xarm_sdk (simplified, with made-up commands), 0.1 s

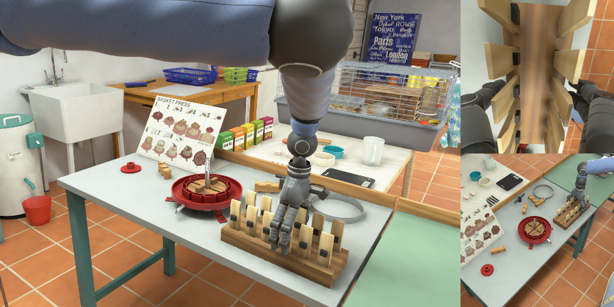R 543 -756 874, 0 0 -100, -97 26 0, 120, tips 0 -72 177, 15 70 179, -15 70 178. Base. Camera -328 -880 1415, 88 32 -34, 35 -93 4
arm.set_servo_cartesian([543.1, -755.7, 873.5, 179.8, 0.0, -104.9])
arm.set_gripper_position(668)
arm.move_thumb(0.0, -72.2, 176.9)
arm.move_index(15.2, 69.9, 178.6)
arm.move_middle(-15.2, 70.2, 178.3)
base.move(0.0, 0.0, 0.0)

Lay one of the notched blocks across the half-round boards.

arm.set_servo_cartesian([543.3, -755.1, 889.5, 179.8, 0.0, -104.9])
arm.set_gripper_position(675)
arm.move_thumb(0.0, -73.2, 176.7)
arm.move_index(15.2, 69.9, 178.4)
arm.move_middle(-15.2, 70.6, 178.3)
